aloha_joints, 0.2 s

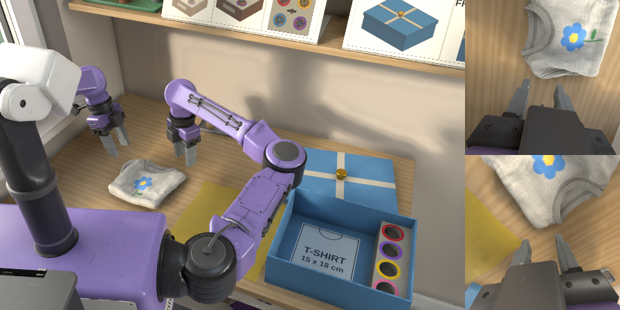R joints 96 34 92 89 -46 -117 -39, 540 -122 73, 0 1 -100, 73 69 1, 45. L joints 120 21 55 77 -19 -85 -46, 562 77 80, -8 -22 -97, -94 34 0, 45. Torso joints 562. Base. Camera -363 -311 841, 77 4 -64, 7 -100 1
[2.097, 0.368, 0.961, 1.337, -0.324, -1.491, -0.803, 0.48, 1.674, 0.588, 1.611, 1.548, -0.797, -2.038, -0.678, 0.48, 0.562, 0.000, 0.000, 0.000]

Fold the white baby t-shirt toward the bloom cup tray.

[2.094, 0.350, 0.953, 1.341, -0.345, -1.465, -0.788, 0.48, 1.693, 0.595, 1.574, 1.571, -0.798, -1.993, -0.480, 0.48, 0.563, 0.000, 0.000, -0.001]
